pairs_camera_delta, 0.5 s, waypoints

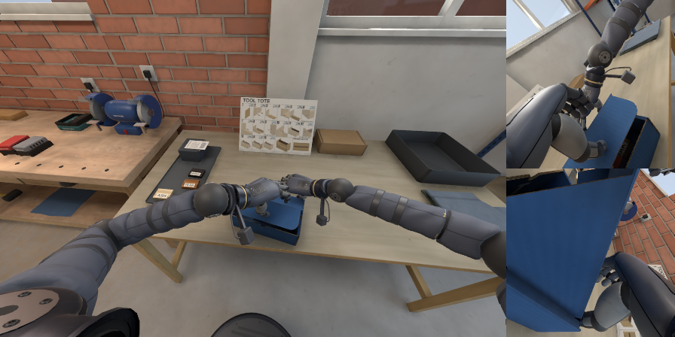R 153 102 693, -2 32 95, -92 -38 11, 56, tips 15 11 124, 21 82 125, 4 82 125, -13 82 121, -27 85 109. L 68 114 508, 35 53 78, -78 62 -7, 54, tips 15 -12 124, 21 -81 125, 4 -81 125, -12 -82 122, -27 -84 109. Base. Head 11 43. Camera 617, 0 -73 -68

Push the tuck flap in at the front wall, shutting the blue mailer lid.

R: position x=-1 y=+2 z=-3 rotation rx=-0.1 ry=+0.0 rz=+0.0 grip=+1 thumb thumb_x=+0 thumb_y=+0 thumb_z=+1 index index_x=+0 index_y=+0 index_z=+0 middle middle_x=+0 middle_y=-1 middle_z=+0 ring ring_x=+0 ring_y=+0 ring_z=+0 | L: position x=+2 y=+13 z=+28 rotation rx=+4.8 ry=+5.2 rz=-5.5 grip=-1 thumb thumb_x=+0 thumb_y=+0 thumb_z=+0 index index_x=+0 index_y=+0 index_z=+0 middle middle_x=+0 middle_y=+0 middle_z=+0 ring ring_x=+0 ring_y=+0 ring_z=+0 little little_x=+0 little_y=+0 little_z=+0 | base forward=+0 left=+0 turn_left=+0.0
